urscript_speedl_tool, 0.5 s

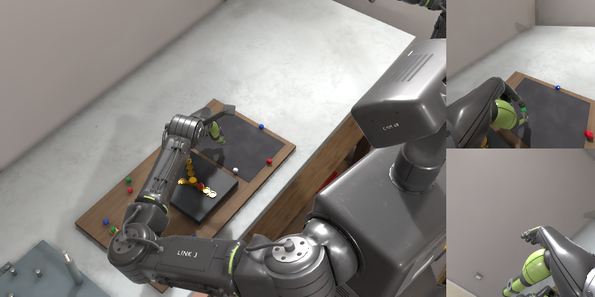R 262 605 914, -92 -6 -39, -39 -7 92, 96, tips 15 -12 123, 21 106 124, 4 106 125, -13 107 122, -28 104 102. L -9 1034 872, 44 89 11, 24 0 -97, 1, tips 15 -34 125, 16 -57 126, 6 -44 68, -10 -40 61, -21 -40 55. Camera 1093, 0 78 63, 100 0 0

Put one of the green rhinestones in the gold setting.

speedl(in_tool([0.000, -0.001, 0.000, 0.00, 0.00, 0.00]), a=5) # right
rq_move(0) # right
set_thumb([0.000, 0.000, 0.000]) # right
set_index([0.000, 0.000, 0.000]) # right
set_middle([0.000, 0.000, 0.000]) # right
set_ring([0.000, 0.000, 0.000]) # right
set_little([0.000, 0.000, 0.000]) # right
speedl(in_tool([-0.087, 0.181, -0.078, -0.12, 0.00, 0.27]), a=5) # left
rq_move(255) # left
set_thumb([0.002, -0.004, 0.000]) # left
set_index([-0.001, 0.003, -0.001]) # left
set_middle([0.000, 0.000, 0.000]) # left
set_ring([0.000, 0.000, 0.000]) # left
set_little([-0.001, 0.000, -0.002]) # left
